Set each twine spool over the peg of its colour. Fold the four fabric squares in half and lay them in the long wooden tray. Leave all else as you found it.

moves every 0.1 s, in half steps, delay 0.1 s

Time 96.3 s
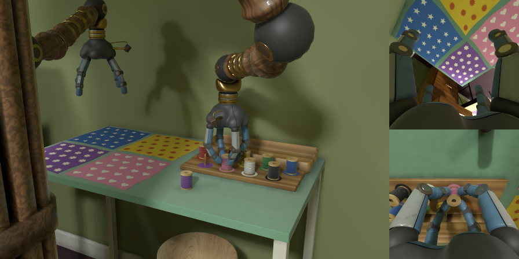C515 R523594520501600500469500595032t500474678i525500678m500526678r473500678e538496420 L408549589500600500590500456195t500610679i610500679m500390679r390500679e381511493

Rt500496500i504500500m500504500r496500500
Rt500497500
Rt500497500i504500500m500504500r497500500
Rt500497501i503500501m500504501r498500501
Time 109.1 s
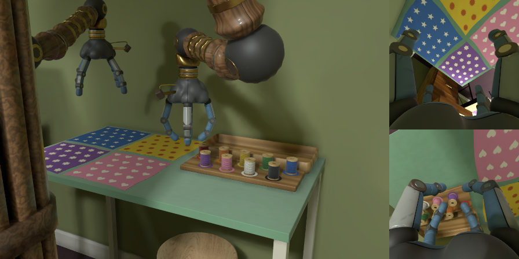C515 R492575517500600501505499600059t500460679i540500679m500540679r460500679e524506417 L408549589500600500590500456195t500610679i610500679m500390679r390500679e381511494

hold
hold
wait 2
R500500496
hold
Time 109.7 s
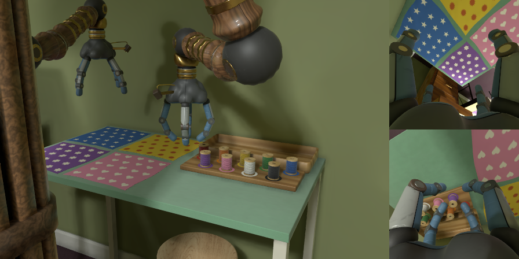C515 R492575517500600500505500600060t500460679i540500679m500540679r460500679e524506417 L408549589500600500590500456195t500610679i610500679m500390679r390500679e381511494

hold
hold
L499500498
L499504498
Re507506508 L499508498e502508506
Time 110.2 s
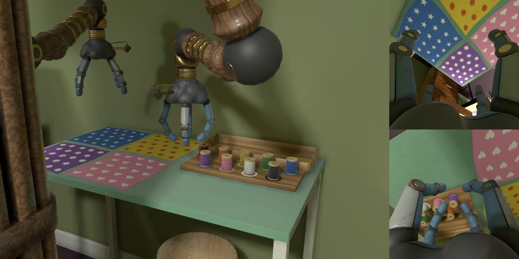C515 R492575517500600500505500600060t500460679i540500679m500540679r460500679e524506417 L408549589500600500590500456195t500610679i610500679m500390679r390500679e381511493

Re507512508 L499512498e502516506
R499496498e506516509 L499516498e502520506
Re506518509 L499520498e502522506
Re506524509 L499526498e501526504
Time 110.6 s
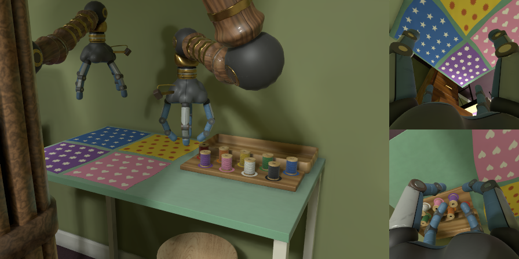C515 R492575517500600501505499600060t500460679i540500679m500540679r460500679e525510417 L408553589500600500590500456195t500610679i610500679m500390679r390500679e381515494

Re506526510 L499530498e501530504
Re509528512 L499534498e501534504
Re509530512 L499536498e501536504
Re510532513 L499538498e501538504
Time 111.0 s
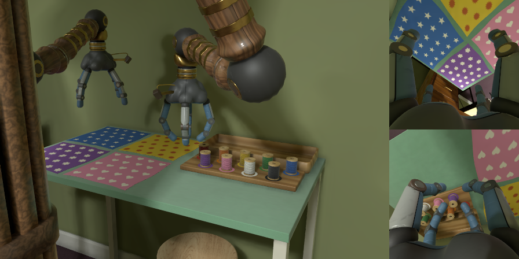C515 R492575517500600501505499600060t500460679i540500679m500540679r460500679e526515418 L408560589500600500590500456195t500610679i610500679m500390679r390500679e381521494

Re510532513 L499538498e501538504
Re508532514 L499540496e501538504
Re508530514 L499540498e501538504
Re509530516 L499540498e501538504
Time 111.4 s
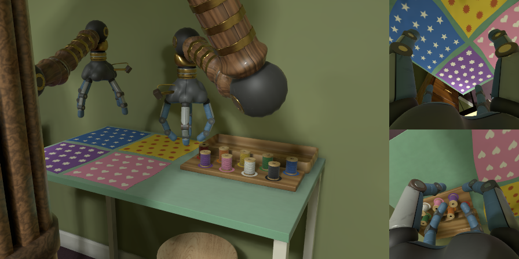C515 R492575517500600501505499600060t500460679i540500679m500540679r460500679e528524420 L408571589500600500590500456195t500610679i610500679m500390679r390500679e380532493

Re509530516 L499540498e501538504
Re509530516 L499538498e501538504
Re509530516 L499536498e501538504
R499500498e509530518 L499534498e502538506
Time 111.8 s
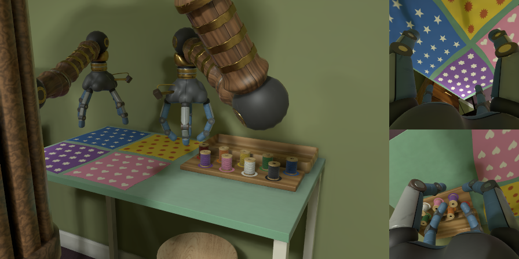C515 R492574517500600501505499600060t500460679i540500679m500540679r460500679e530530422 L408579589500600500590500456195t500610679i610500679m500390679r390500679e380539493

Re509528518 L499530498e502536506
Re508522514 L499526498e502530506
Re505516513 L499522498e503522503
R499500498e504512511 L501518497e503518503
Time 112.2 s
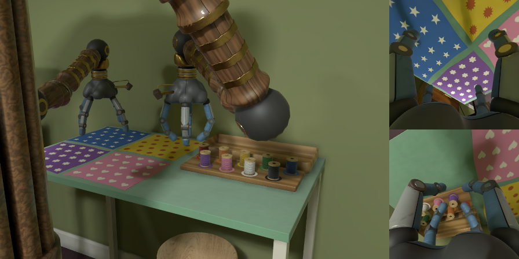C515 R492574517500600501505499600060t500460679i540500679m500540679r460500679e532537426 L408586589500600500590500456195t500610679i610500679m500390679r390500679e381548494

Re504510509 L501514497e501514504
L499510498e501508504
hold
hold
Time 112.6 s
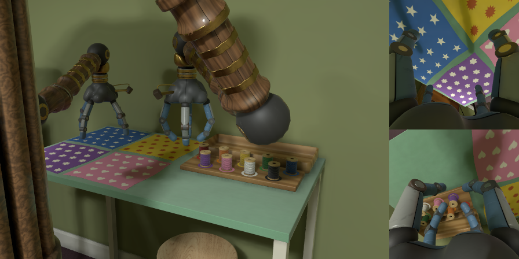C515 R492575517500600501505499600060t500460679i540500679m500540679r460500679e532539426 L408589589500600500590500456195t500610679i610500679m500390679r390500679e381550494

hold
Rt500496501i507500502m500505501r493500503
Rt500478505i530500506m500523505r470500506 L499500498
Rt500451506i563500502m500547505r437500502
Rt500441500i590500483m500559500r410500483
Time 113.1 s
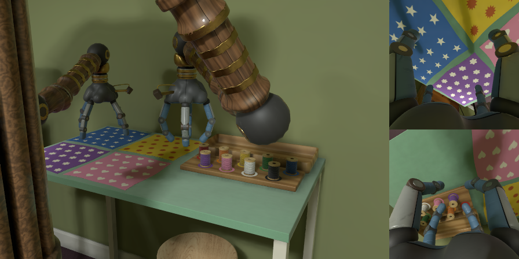C515 R492575517500600501505499600102t500438684i567500685m500560684r433500685e532539426 L408589589500600500590500456195t500610679i610500679m500390679r390500679e381550494

Rt500453495i577500475m500548495r423500475
Rt500475494m500529494
Rt500490497i519500486r482500486
Ri508500493r492500493
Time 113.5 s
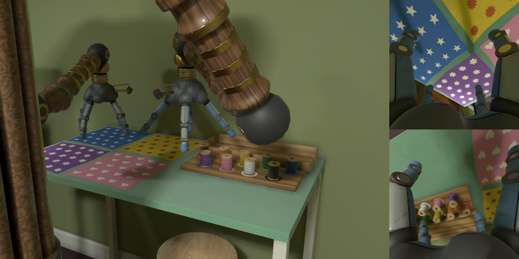C515 R492575517500600501505499600194t500392680i641500662m500606680r360500663e532539426 L408589589500600500590500456195t500610679i610500679m500390679r390500679e381550494

Rt500498499r495500496
Ri502500498r495500496
Li503500499r497500499
Li513500495r487500495
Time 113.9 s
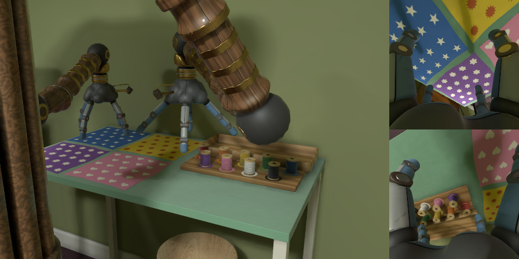C515 R492575517500600501505499600195t500390679i646500657m500609679r355500658e532539426 L408589589500600500590500456195t500610679i610500679m500390679r390500679e381550494

Rr499500499 Li523500489r477500489
Rr498500498 Li525500486r475500486
Rt500501500 Li523500484r477500484
Li515500488r485500488
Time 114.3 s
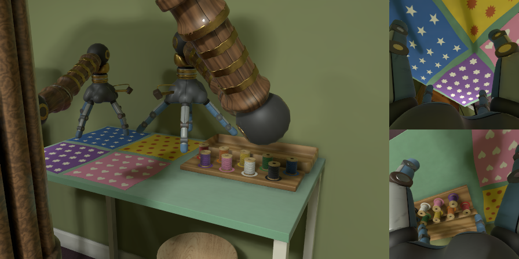C515 R492575517500600501505499600195t500390679i646500657m500609679r356500659e532539426 L408589589500600500590500456195t500610679i636500666m500390679r364500665e381550494

Li510500492r490500492
hold
Rt500501500r498500498 Lt500499500m500501500
Rt500502501m500498501 Lt500498501m500503501
Rt500506502i497500503m500492502r500500499e513490506 L499498496500502500500t500494502i496500503m500510503r504500503
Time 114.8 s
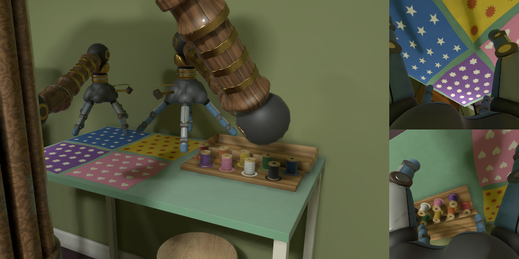C515 R492575517500600501505499600195t500391679i646500657m500609679r356500659e532539426 L408589589500600500590500456195t500609679i646500657m500390679r354500657e381550494

R497500497t500504500i501500500m500496500r498500498e520486507 L498498494500504500500t500495500i499500500m500505500r501500500
R497500497500502500500t500503499r497500497e520484507 L497498493500508500500t500496501i499500501m500507502r501500501
R497500497t500502499i501500499m500500498e517486506 L496500491500510500500t500490502i496500504m500514503r505500504
R496500495t500503500m500498499e516486507 L496500491500512500500t500499499i502500499m500500499r498500499
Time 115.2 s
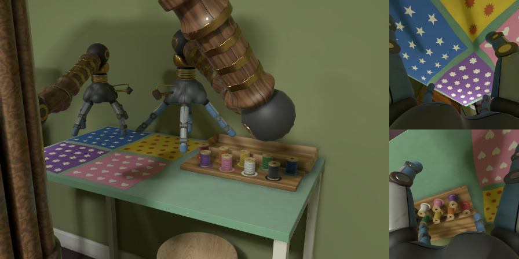C515 R491575517500600501506499600188t500396679i646500658m500604680r358500662e536536427 L408589588500600500587500451185t500604680i645500658m500399681r355500658e380551493

R494500496t500503500m500497499e516486507 L497498488500514500500t500500498m500498497
R492500497500502500500t500503500m500496500e514484507 L497496486500516500500t500501498m500495497
R491502495t500503500m500496500e514486507 L494498485500518500500t500497499m500500498
R491502495500502500500t500503500m500495500e514486507 L494500485500520500500t500495500m500503500
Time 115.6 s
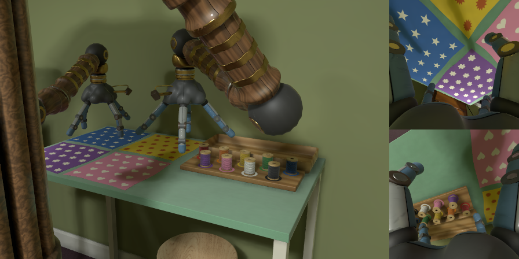C515 R490575516500600500506500600181t500400679i643500660m500601679r358500662e539533428 L407589586500600500582500443181t500601679i645500658m500400679r354500658e379552491

R492500497m500495500e511488506 L497498486500518500500t500495500m500504500e507502491
R495500498t500502500m500495500e507490506 L496498491500514500500t500496500m500504500e527500487
R495500498t500502500e506494504 L498500490500512500500m500504500e537500485
R494500496501502502500t500503500e506494504 L498500490500510500500m500503500e535500486
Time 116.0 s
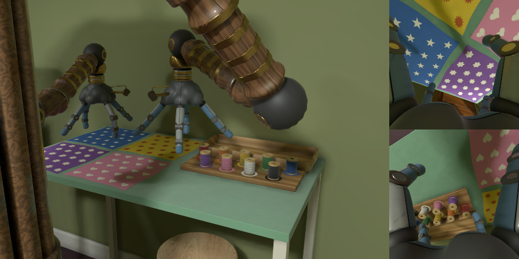C515 R489576516500600500507500600172t500403679i643500660m500595679r358500662e541531429 L406589584500600500574500432171t500595679i646500658m500404679r354500657e381553488

R494500496t500503500m500496500e507492506 L497498488500512500500t500498500m500504500e533498487
R492502497500502500500t500503500e509488507 L496496484500518500500t500498500m500504500e535498484
R490502496500502500500t500503500m500495500e511486511 L494498481501524502500t500497500m500504500e535498480
R490502496500502500500t500503500m500496500e511486511 L494500479501526502500t500497500m500504500e533498480
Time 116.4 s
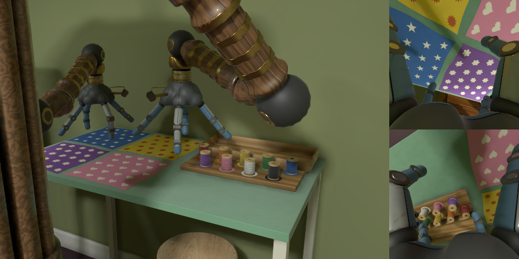C515 R487576515500600500509500600165t500407679i643500660m500591679r358500662e543529430 L406588581501600500566499425164t500592679i646500658m500408679r354500657e388553484

R488502496500502500500t500504500m500495500e509486512 L493500477501526502500t500497500m500505500e531498479
R487504494500504500500m500496500e509486512 L493498477498526501500t500497500e528498483
R487504494t500507500m500495500e510486509 L493498477498526501500t500494500m500505500e526498483
R486502497501502502500t500499500m500497500e509486512 L494500479501526502500t500497500m500505500e525498481
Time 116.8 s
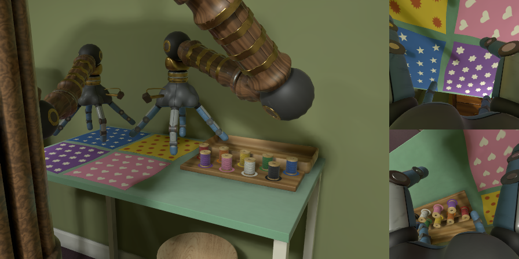C515 R485577514500600500511500599155t500411679i643500660m500586679r358500662e545526432 L404589576501600500547500412155t500588679i646500658m500414679r354500657e395553477

R486502497t500503500i501500499m500492500r497500498e507486512 L496500478501526502500t500494500m500505500e523498482
R488504496500504500500t500501499i503500497m500497500r496500496e507486512 L493498477498526501500t500498500m500505500e521498483
R486504497t500508499m500495500r496500496e504488511 L495498476498524501500t500494500m500505500e520496486
R486504497500502500500t500503500i503500497m500499500e499496509 L496498478500524500500t500493500m500505500e519498484
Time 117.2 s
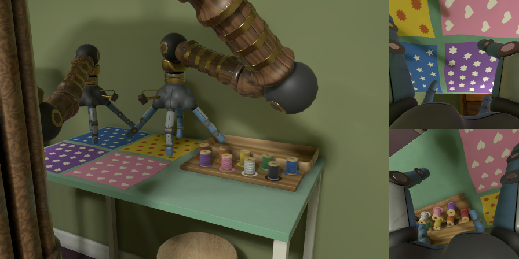C515 R482579514500600500514500599145t500415679i643500661m500580679r356500660e547523434 L403589571500600500528500404144t500583679i646500658m500419679r354500657e398553472

R488504496500502500500t500503500i502500498m500493500r500500501 L496498478500524500500t500491500m500505500e519498484
R486504497500504500500i503500497m500496500r499500500 L496500478498522501500m500505500e517498484
R486504497t500507500m500495500 L496500480498520501500m500505500e516496487
R487506499500502500500t500511500m500495500 L496500480500518500500t500496500m500505500e516496485
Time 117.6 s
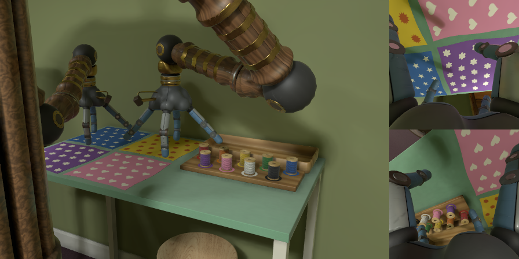C515 R479580514500600500516500599137t500418679i642500661m500576679r354500658e546524435 L402589567500600500512500401131t500575679i646500658m500424679r354500657e400554469

R487506499500502500500t500503500i503500497m500494500r501500501 L496498480500518500500m500505500e516498485
R487504499500502500500t500497500i504500496m500499500r500500499 L496498480498516501500t500496500m500505500e513498489
R487504499500502500500t500500501m500495500 L497498482498514501500t500496500m500505500e513496489
R487504501500504500500t500508500m500495500r499500499 L498498484500510500500t500495500m500505500e513496489
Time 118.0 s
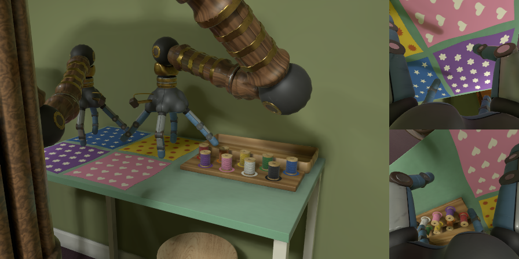C515 R476581514500600500517500598128t500423679i641500662m500571679r355500659e544525436 L402589563500600500496500400120t500570679i646500658m500430679r354500657e403553464

R487506501t500512500 L500500485500508500500t500495500m500505500e511498489
R487506501500502500500t500511499m500495500 L502502484500508500500t500495500m500505500e507500491
R487508501t500510500m500495500 L504502483500508500500t500495500m500505500e504500490
R486510501500502500500t500505500m500495500 L503502481498506501500t500495500m500505500e500500489
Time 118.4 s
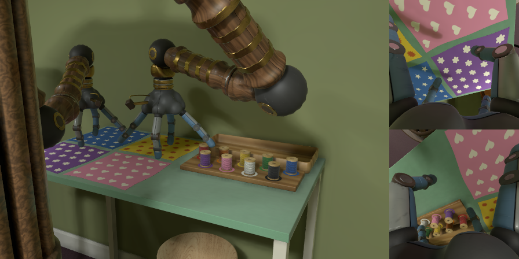C515 R474583514500600500519500598110t500435679i641500662m500565679r354500657e542526437 L402589559501600500489500401108t500564679i646500658m500436679r354500657e403554460

R484510502t500505500m500495500 L507502480498506501500t500495500m500505500e497502488
R483512505502502499500t500504500m500495500 L509506479500506500500t500495500m500505500e494504485
R481514506502504499500t500505500m500495500 L511508478500506500500t500495499i499500500m500507499r501500501
R480514504501504502500t500505500m500495500 L513508478500506500500t500498500i500500499m500501500r501500500
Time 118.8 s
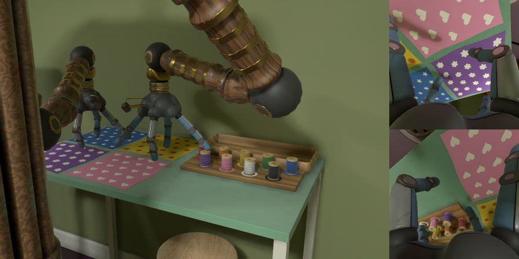C515 R471585515500600500521500598100t500441679i641500662m500560679r354500657e540527439 L404590556500600500485500401098t500559679i646500658m500441679r354500657e402555458

R481514506t500505500m500495500 L513508478500506500500t500495500i501500499m500505500
R481516506500502500500t500505500m500495500 L513508478500506500500m500504500r499500499
R481516506t500505500m500495500 L515510477498506501500t500495500m500505500
R481516506502502499500t500504500m500495500 L515510477498506501500t500495500m500505500
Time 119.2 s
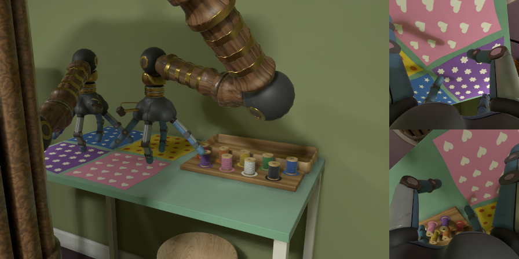C515 R467589517500600500523501597088t500447679i641500662m500555679r354500657e537529440 L407592552500600501481501402088t500554679i647500657m500446679r359500662e398556453

R481516506502504499500t500505500m500495500 L515510477499504498500t500495500m500505500
R480516504t500504500m500495500 L515510477499504498500t500495500m500505500
R483514505500502500500t500505500m500495500 L513510480500504500500t500495500m500505500r498500498
R484514504t500504500m500495500 L514508481500504500500t500495500m500505500
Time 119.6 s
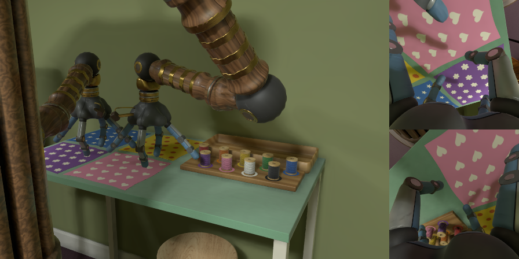C515 R463593518500600500525500597076t500453679i641500662m500549679r354500657e533531442 L410594547500600500477500403076t500548679i646500657m500451679r356500659e395557449

R484514504500502500500t500505500m500495500 L514508481500504500500t500495500m500505500
R486512503t500504500m500495500 L510508483t500496500m500505500e516494487
R488510503t500505500m500495500 L509506486500502500500t500495500m500505500e527492487
R490508502503502501500t500504500m500495500 L510504487t500496500m500505500e526492490
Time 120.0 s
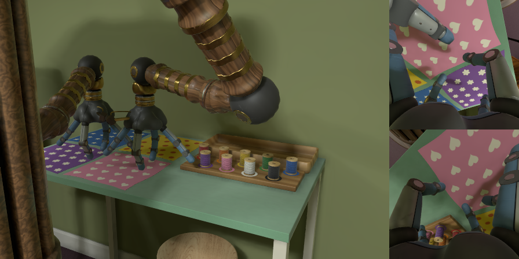C515 R459596519500600499526501596065t500459679i641500662m500543679r354500657e530532444 L413596544500600501474500403065t500542679i646500657m500457679r357500660e396557445

R492506501t500505500m500495500 L506504489500502500500t500495500m500505500e524492490
Rt500504500m500495500 L503502492t500496500m500505500e524490495
R496500500500500500500t500501499m500498499 Lt500497499i499500501m500504499r498500498e521492498
Rt500505498i503500497m500492497r503500503 Lt500493497i495500504m500511496r501500501
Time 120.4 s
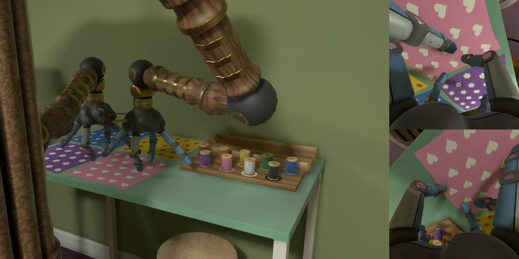C515 R458598520500600500527500596054t500464679i641500662m500538679r354500657e529533444 L415597542500600500473500404054t500536679i646500657m500463679r357500660e402555442

Rt500500501i505500496m500499500r501500500 L499500498t500499500i499500500m500501500r497500497
R500500500t500504499i504500497m500495498r502500502 Lt500497499i498500501m500504499r498500498
Rt500506498i500500499m500491497r504500504 Lt500496499i494500505m500506498r502500501
R499498498t500499500i504500497m500501501r496500496 Lt500502501i502500498m500497501r496500496
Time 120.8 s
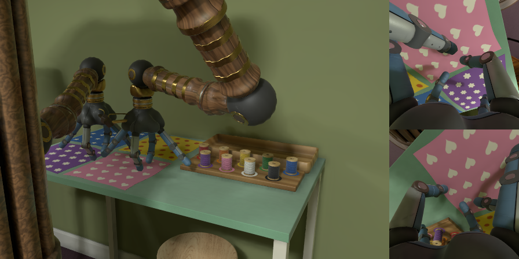C515 R458598520499600500527500596048t500466678i642500661m500534678r357500660e529533444 L415598542500600500473500404045t500533678i644500659m500468677r357500661e403554441

Rr496500497 Lm500496502r495500496
Rt500495502 L499498496i505500496r497500497
R497498499 Lr495500496
L499498496r497500497
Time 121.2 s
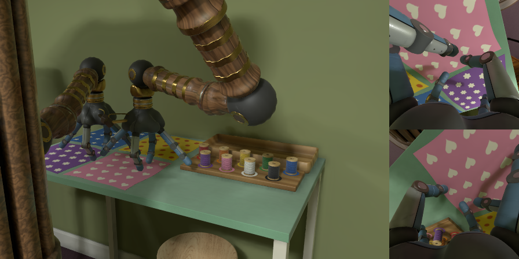C515 R458598520499600500527500596049t500466678i645500658m500534678r354500658e529533444 L415597541500600500473500404048t500534679i646500657m500466679r358500661e403554441

hold
hold
R499502498 L497504499500502500500e510496503
R497508497500502500500 L498510501e518492502
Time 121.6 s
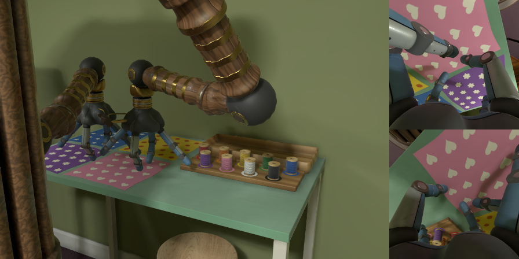C515 R458598520499600500527500596049t500465679i646500658m500534678r355500658e529533444 L415597541500600500473500404049t500534679i646500658m500466679r354500658e403554441

R496514495499504498500 L498514501500504500500e518492502
R496518495499504498500 L498518501500504500500e516494502
R496516495 L498516501500504500500e518492502
R496510495500502500500 L498510501e518492502
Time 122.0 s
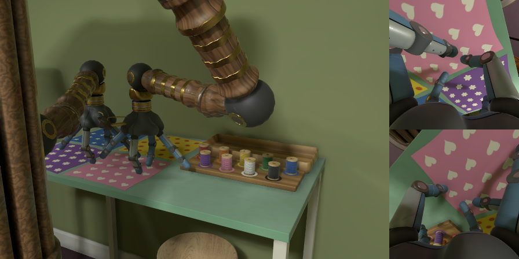C515 R457601520500600500530500596049t500465679i646500658m500534679r355500659e527534443 L415601542500600500470500405049t500534679i646500658m500466679r354500657e408552440

R497504497 L497506499e512496502
L499502498500500500500e503498503
R500498500
hold
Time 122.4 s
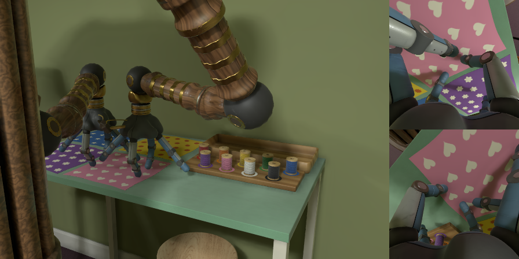C515 R457602519500600500530500595049t500465679i646500658m500534679r355500659e527535443 L415602542500600499469500405049t500534679i646500658m500466679r354500657e409552440

hold
hold
R499500498
R499502498 L497500499
R499504498 L497502499
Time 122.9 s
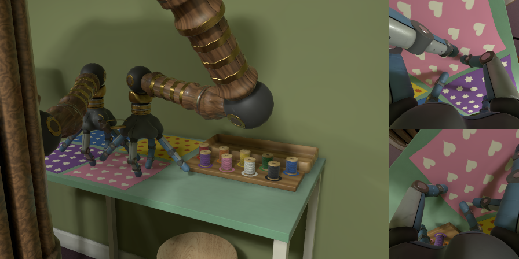C515 R457602519500600500530500595049t500465679i646500658m500534679r355500659e527534443 L415602542500600500469500405049t500534679i646500658m500466679r354500657e409552440

hold
R497502499 L499500498
R497502499 L499500498
R499502498
R499504498 L499500498
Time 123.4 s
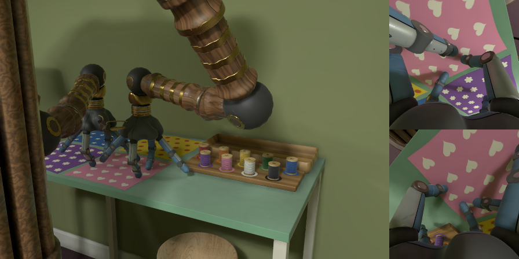C515 R457603519500600500530500595049t500465679i646500658m499534678r355500659e527535443 L415603542500600500469500405049t500534679i646500658m500466679r354500657e409552440

Rm501501501 L499502498
hold
L499500498
hold
R497504499500500500500
Rt500500501m501502502 Lm500499500
L499502498m500499501
hold
R497504499 Lm501498501
hold
Rt500499500m502503501
L497504499
hold
R497502499t500502499m501498499 L499502498t500499500m500501500
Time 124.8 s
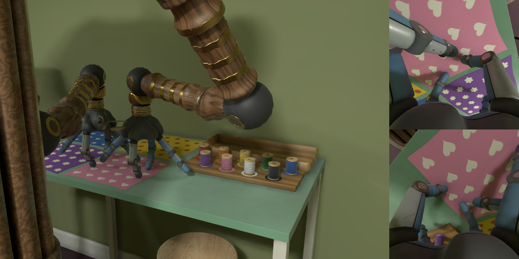C515 R457603519500600500530500595049t500465679i646500658m500534679r355500659e527535443 L415603542500600500469500405049t500534679i646500658m500466678r354500657e409552440

Rt500506498i497500503m500493498r501500501 Lt500494498i496500503m500508497r504500504
R497504499t500509496i492500506m500488495r505500504 Lt500489496i493500506m500515494r507500506
Rt500510496m500486494r509500508 Lt500489495i492500506m500517493r507500506
Rt500506498i492500506m500489496r509500507 L497500499t500493497i492500506r508500506
Rt500502500i492500506m500496499r508500506 L499498498t500497499i492500506m500504499r508500506
